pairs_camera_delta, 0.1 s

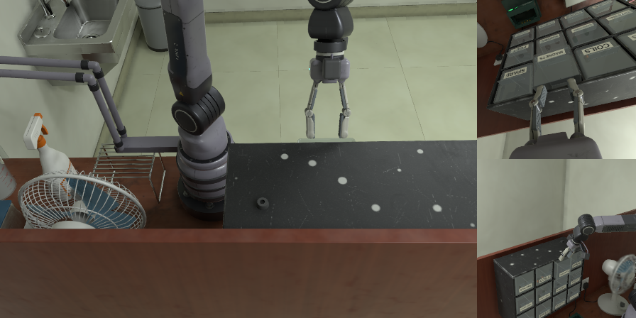R 135 -48 643, 4 92 38, 100 0 -10, 36. Camera 488, -6 -63 -78

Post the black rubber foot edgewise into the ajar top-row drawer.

position x=-2 y=+0 z=-5 rotation rx=+4.8 ry=+5.4 rz=+0.4
